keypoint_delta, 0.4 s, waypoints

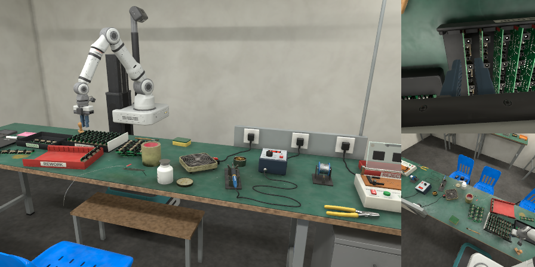R -707 477 1702, 0 100 -2, 96 0 -29, 17. Base. Camera 569, 0 30 95, 100 0 0

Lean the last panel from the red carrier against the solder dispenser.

R512461470510501472522495488 B500500500
